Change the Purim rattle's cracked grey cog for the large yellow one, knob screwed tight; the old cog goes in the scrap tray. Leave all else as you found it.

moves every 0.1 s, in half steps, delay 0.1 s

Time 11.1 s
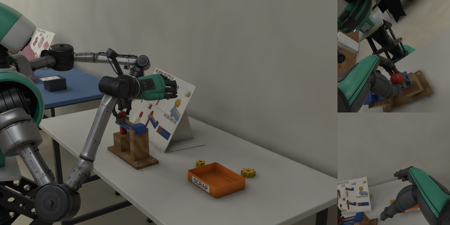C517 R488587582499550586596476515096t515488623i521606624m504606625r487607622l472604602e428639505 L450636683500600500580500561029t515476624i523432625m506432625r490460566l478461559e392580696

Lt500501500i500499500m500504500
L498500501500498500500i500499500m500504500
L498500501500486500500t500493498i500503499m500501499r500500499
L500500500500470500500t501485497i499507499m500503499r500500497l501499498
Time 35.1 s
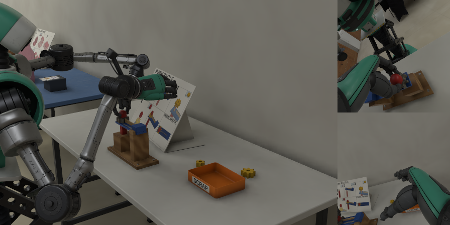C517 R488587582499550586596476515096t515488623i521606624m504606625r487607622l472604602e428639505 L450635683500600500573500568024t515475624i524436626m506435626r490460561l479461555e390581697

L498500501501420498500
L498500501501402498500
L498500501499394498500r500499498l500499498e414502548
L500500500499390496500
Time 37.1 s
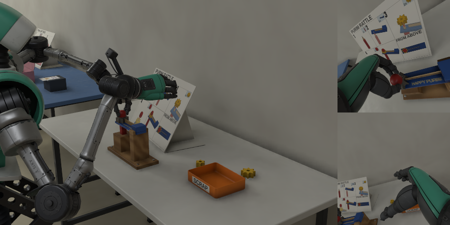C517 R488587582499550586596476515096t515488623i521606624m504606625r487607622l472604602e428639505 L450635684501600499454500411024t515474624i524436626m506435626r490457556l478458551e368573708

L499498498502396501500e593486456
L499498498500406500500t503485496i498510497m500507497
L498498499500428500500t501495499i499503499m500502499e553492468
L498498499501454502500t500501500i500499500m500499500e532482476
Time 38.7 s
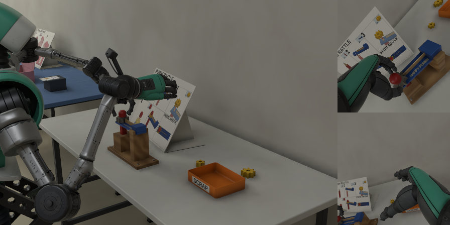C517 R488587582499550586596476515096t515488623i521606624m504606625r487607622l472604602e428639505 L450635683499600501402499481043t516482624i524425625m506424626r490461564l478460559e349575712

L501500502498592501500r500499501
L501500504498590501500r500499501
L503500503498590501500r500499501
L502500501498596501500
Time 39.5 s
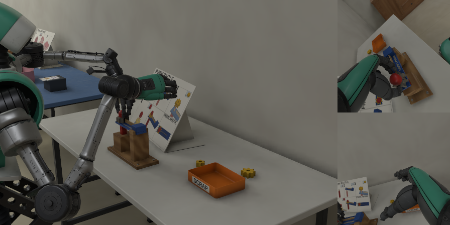C517 R488587582499550586596476515096t515488623i521606624m504606625r487607622l472604602e428639505 L450635683500600501461499592043t516482624i524424625m506424626r490460566l478461559e361580711

L501498498501610502500t499497500i500502500m500504499
L499500498501612502500t499495500i500504500m500506499e605504459
L500498500501612504500i500504500
L501498502501604504500t500495500i500504500m500505500
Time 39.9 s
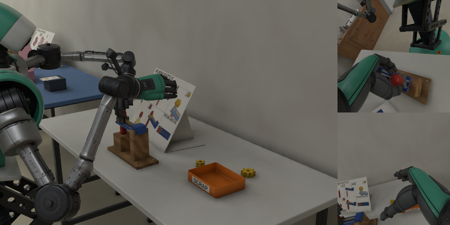C517 R488587582499550586596476515096t515488623i521606624m504606625r487607622l472604602e428639505 L450635683501600500536500593035t515478624i524428625m506429625r490460566l478461559e381581704

L502498499501592504500t500496500i500504500m500504500e569494452
L500498500503570503500t500496500i500504500m500504500
L500496500502546501500t500496500i500504500m500504500
L498500501502512501500t500500499i500504500m500504500
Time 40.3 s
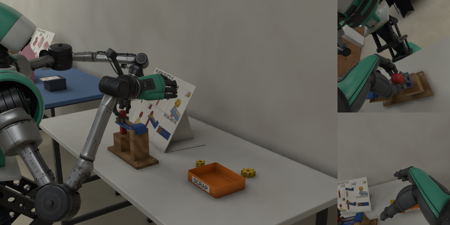C517 R488587582499550586596476515096t515488623i521606624m504606625r487607622l472604602e428639505 L450635683500600499577500564028t515475625i524432625m506433625r490460566l478461559e391580697

L498500501502480501500t500499500i500499500m501500500
L498502501502446499500t500491498i500502499m500502499r500500499l501500499
L498500501499422498500t501483496i499505499m500505498r500500497l501500497e448498536
L499500502499404498500t502480495i499509498m499508497
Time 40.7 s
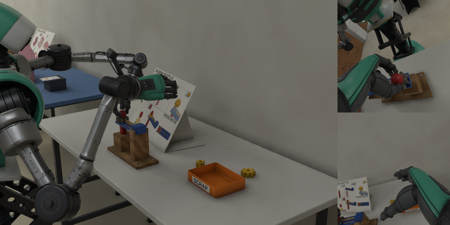C517 R488587582498550586596476515096t515488623i521606624m504606625r487607622l472604602e428639505 L451635683500600500547500588025t513473624i524433625m506434625r490460564l479460558e386581700

L498498501499394498500t504482495r500500497
L498500499499388498500t505482495i499510497m500509497r500500497l501500498e403500547
L498500499499388498500m500508497l501499498
L496498499499388498500r500500497l500500498
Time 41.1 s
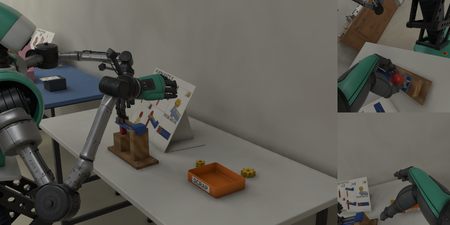C517 R488587582498550586596476515096t515488623i521606624m504606625r487607622l472604602e428639505 L451635683500600501483499599023t513473624i524434625m506435625r490460561l479460555e368580709

L496498499499388496500t505481495r500500497l500500498e399488524
L498498499499392496500
L497498497499396496500r500499497l500499498
L497498497499402496500
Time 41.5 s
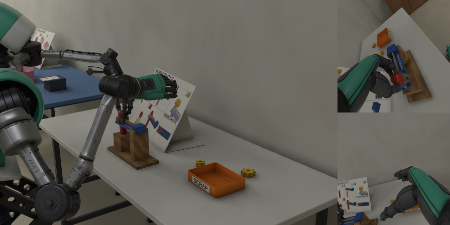C517 R488587582498550586596476515096t515488623i521606624m504606625r487607622l472604602e428639505 L450635684499600501421499561023t513473624i524434625m506435625r490460558l479460553e351578712

L498498494499406496500
L498498494499410498500t506482495i498509498r500499499l500499499
L498498494499410498500
L498498494499408498500
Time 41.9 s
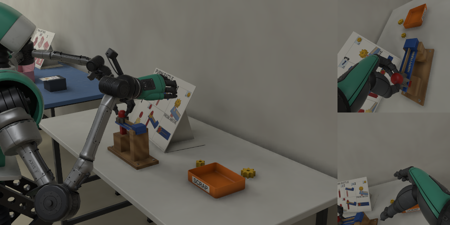C517 R488587582498550586596476515096t515488623i521606624m504606625r487607622l472604602e428639505 L450635684500600500400500502024t514473624i524433625m506435625r490459557l478459552e347577713

L500498494499400498500t506482495r499499499l500500499
L501498496502394499500
L501498496502390499500
L503496497502388499500e600480477
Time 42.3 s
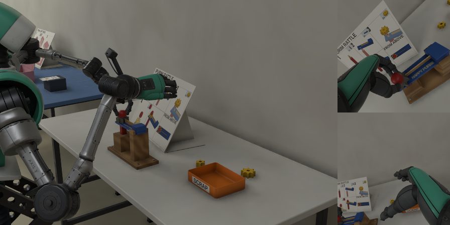C517 R488587582499550586596476515096t515488623i521606624m504606625r487607622l472604602e428639505 L450635684500600499423499436024t515473624i524433625m506435625r490458556l478459551e357575711

L503498497502388499500e605472467
L504496499502388499500e603474459
L502496499502394499500
L502496499502404499500t503485496i499509498m500506498r500499500e577490458
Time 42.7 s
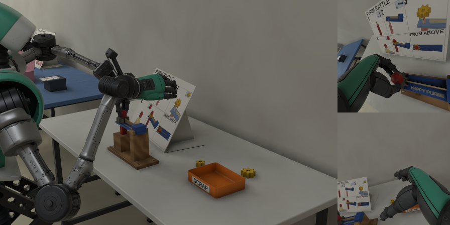C517 R488587582499550586596476515096t515488623i521606624m504606625r487607622l472604602e428639505 L450635683500600499496499400024t516473624i524432625m506436625r490458556l478459551e376571704

L500498500502426499500t501494499i500503499m500502499e560482462
L500498500502450501500t499500500i500499500m500499500r500501500e537472470
L500498500501472502500t500501500m500499500r500501500
Lt500502500i499498500m500498500
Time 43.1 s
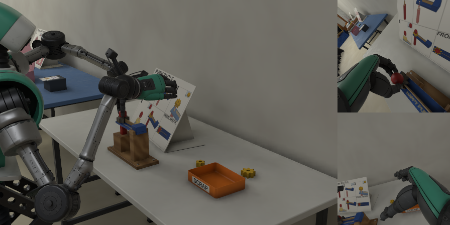C517 R488587582499550586596476515096t515488623i521606624m504606625r487607622l472604602e428639505 L450635683500600500527500404027t515475624i524431626m506434625r490459556l478459551e385568699

L501498502500498500500t501502500i500498500m500498500
Lt501505500i500495500m500494500r500500501l500500501
Lt501507500i500494500m500492500r500501502l500501503
Lt500506500i500496500r500501506l501503504
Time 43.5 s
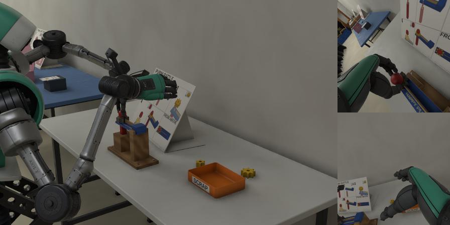C517 R488587582499550586596476515096t515488623i521606624m504606625r487607622l472604602e428639505 L450635683500600500527500404039t516480625i524426626m506427625r490459558l478459553e385568698

Lt500503500r500501505l501502505
L500500500500502500500l501500503
L500500500500512500500r500500502l501500502
L498502501500528500500r500500502l500500502
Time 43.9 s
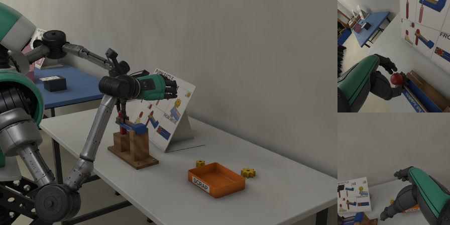C517 R488587582499550586596476515096t515488623i521606624m504606625r487607622l472604602e428639505 L450635683500600500524500403042t515482625i524425626m506425625r490460562l479460556e385568699

L498500501500552500500r500500502
L498500499500574500500r500500502l500500502e446492529
L498498499500588500500r500500502
L498500499500594500500t500497500i500503500m500502500r500500502l501500502
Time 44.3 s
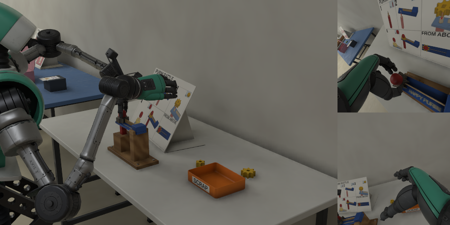C517 R488587582498550586596476515096t515488623i521606624m504606625r487607622l472604602e428639505 L450635683500600500478500402042t515482625i524425626m506425625r490460565l478461559e375567704

L500500500501594502500t500495500i500505500m500505500e417510535
L500500500500594500500t500495500i500506500
L499498498500592500500t499495500i500506500m500504500
L498498499500588500500t499495500i500506500m500504500e422520519
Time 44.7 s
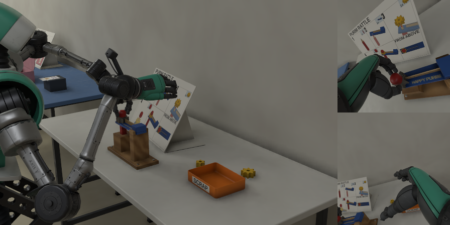C517 R488587582498550586596476515096t515488623i521606624m504606625r487607622l472604602e428639505 L450635683499600501419500442031t515476625i524431626m506430625r490460566l479461560e359570710

L500498500500572500500i500501500m500504500
L500498500498548499500t500495500m500505500
L500500500498514499500t500498499i500503499m500501500
L500500500498482499500t501491498i499508499m500503499r500500498l500500498
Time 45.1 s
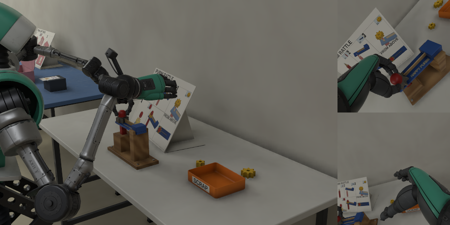C517 R488587582499550586596476515096t515488623i521606624m504606625r487607622l472604602e428639505 L450635683500600500406500466027t515474625i524432626m506432626r490460566l479461560e351573712

L500500500500450500500t501487497i499510498m500505498r500500497l500500497
L500500500500426500500t501487497i499508498l501500497e559478487
L500500500500410500500t502486496i499509497m500507497r500500497l501499497
L500500500500404500500t503484495i498510497m500508497r500500497e586472473
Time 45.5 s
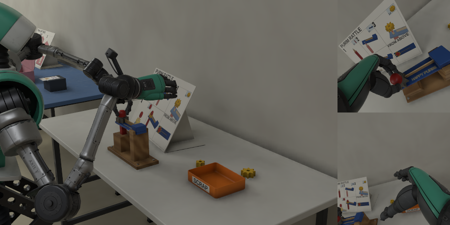C517 R488587582499550586596476515096t515488623i521606624m504606625r487607622l472604602e428639505 L450635683500600500436500423024t514473624i524434625m506433625r490460562l479460556e361569709

L500498500500404500500t503482495l500500498
L500498500502406499500i498510497m500508497r500500497l500500498
L500500500502406499500l500500498e581498464
L500500500502410499500r500499497l500499498
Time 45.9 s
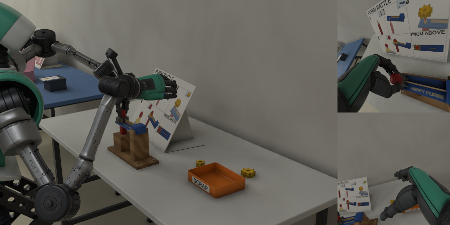C517 R488587582499550586596476515096t515488623i521606624m504606625r487607622l472604602e428639505 L450635683501600500488500401024t515473624i524434625m507433625r490460559l479460554e377567703

L500498500500428500500
L500498500500450500500r500499498l500499498
L500486500500474500500e517490487
L500476500e506478492
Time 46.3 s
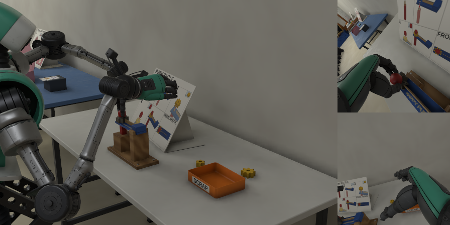C517 R488587582499550586596476515096t515488623i521606624m504606625r487607622l472604602e428639505 L450635683500600500526500403024t515473624i524434625m507433625r490459557l478459552e385568699

L500476500500498500500r499499499l500499499e496480495
Le499486496
hold
hold
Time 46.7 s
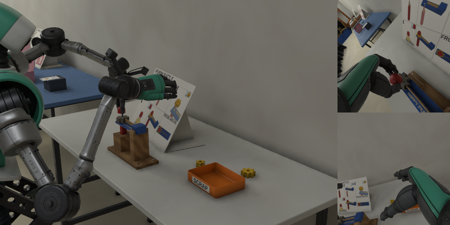C517 R488586582499550586596476515096t515488623i521606624m504606625r487607622l472604602e428639505 L450632683501600500527500404024t515473624i524435625m507433625r490458556l478458551e384565698

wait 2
Rm500499500 Lt502481495r500499499
Ri498500500m500488501r500494501l500499500
Ri496500500m500457488r500467498l502482507
Ri495500500m502442464r502438474l505451500
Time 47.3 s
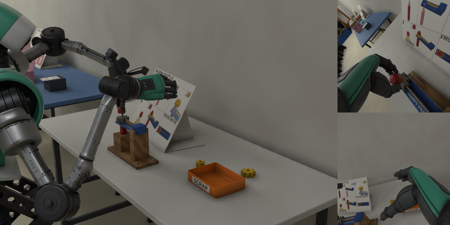C517 R488587582499550586596476515096t515488623i520606624m504599626r487603622l472603603e428639505 L450632683500600500527500404024t515473624i524435625m507433625r490457556l478458551e384565698

Rm502455454r502444453l507437475
Ri498500500m502479465r503468451l505454452
Rm501495484r502492471l503482460
Rm500498493r500499490l500500480
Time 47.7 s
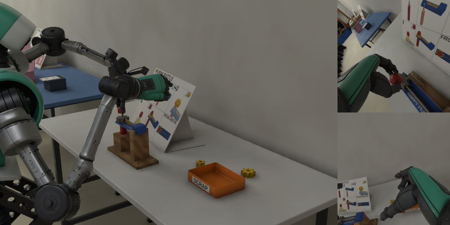C517 R488587582499550586596476515072t515488623i516604624m506544580r490540575l479537572e428639505 L450632683500600500527500404024t515473624i524435625m507433625r490457556l478458551e384565698

Rm500500495l501500496
Rr500501496l501501497 L499492502
L499478502501502502500
Rr500500498 L492472515505506503500
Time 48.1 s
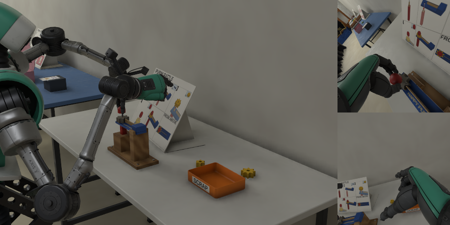C517 R488587582499550586596476515072t515488623i516605624m506544574r490540568l479538561e428639505 L450631683500600500527500404024t515473624i524435625m507433625r490457556l478458551e384564698

Rr500500499 L478482538515516502500
L464498561521524502500
L457510573526528503500
L456514576526528503500
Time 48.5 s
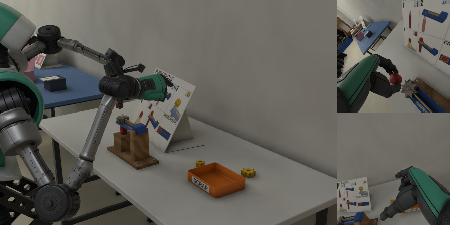C517 R488587582498550586596476515072t515488623i516605624m506544574r490540566l479539560e428639505 L445628692499599511515511402024t515473624i524435625m507433625r490457556l478458551e375563703

L457516573527530500500e433504528
L458516571527530500500
L458518571527528498500
L457516567524526497500e413540530
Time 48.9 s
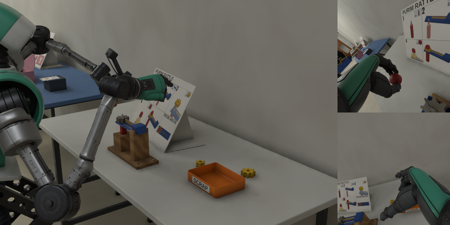C517 R488587582498550586596476515072t515488623i516605624m506544574r490540566l479539560e428639505 L437631708503596529495529404024t515473624i524435625m507433625r490457556l478458551e361566708

L460516562522526496500e406556528
L462516561522526496500e402568521
L461518566524526495500e388572508
L456520571525528493500e375578495
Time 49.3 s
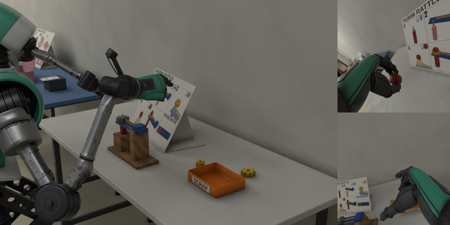C517 R488587582498550586596476516072t515488623i516605624m506544574r490540566l479539560e428639505 L428635723513589543477545414024t515473624i524435625m507433625r490457556l478458551e341578713

L455516574526530490500e369568480
L453518574526530488500e374556469
L453518574526530488500e387540463
L458518569522526489500e410520462
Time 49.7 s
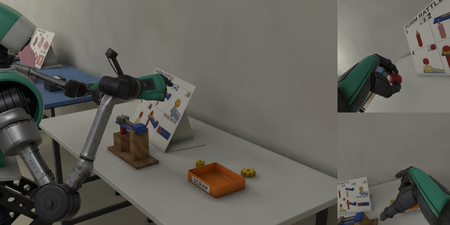C517 R488586582499550586596476515072t515488623i516605624m506544574r490540566l479539560e428639505 L421638737526581553466559427024t515473624i524435625m507433625r490457556l478458551e316590707

L466516554516522491500e437504471
L481508535510514493500
L490504515
L497500505501502498500
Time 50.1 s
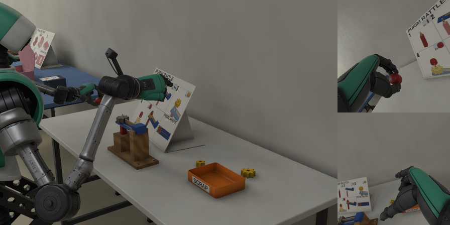C517 R488587582499550586596476515072t515488623i516605624m506544574r490540566l479539560e428639505 L415640747537573557460568439024t515473624i524435625m507433625r490457556l478458551e308590703

hold
hold
hold
R499498502
R497496509505498503500
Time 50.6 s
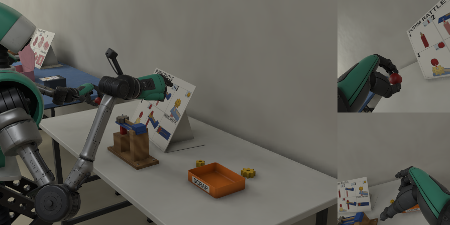C517 R488587582499550586596476515072t515488623i516605624m506544574r490540566l479539560e428639505 L415640747538573557460568439024t515473624i524435625m507433625r490457556l478458551e308590703

R493490519511494507500e502500501
R490484528518492511500e505498503
R484478536524490516500e506498505
R478474546530486523500e507502510 Lt503480494i499509498m499508497
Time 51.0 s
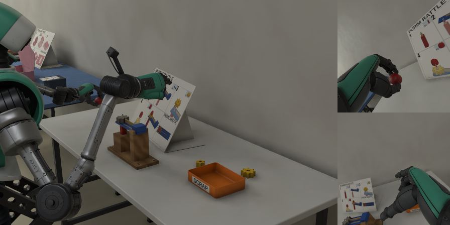C517 R486584587493543590596480517072t515488623i516605624m506544574r490540566l479539560e429638506 L415640747538573557460568439024t515473624i524435625m507433625r490457556l478458551e308590703

R472466554535482527500e510502514
R468460560541480534500e513502515
R464456561546476543500e513500515
R460452562548472550500e513500517
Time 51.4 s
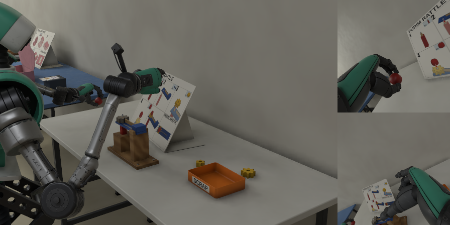C517 R480576598475515596596495526072t515488623i516605624m506544574r490540566l479539560e431638509 L415640747538573557460568439024t516473624i524434626m506433625r490457556l478458551e308590703

R457446561549468559500e516498520
R457442559549464567500e518498524
R460442556550460577500e519496523
R467444551550456585500e519496523
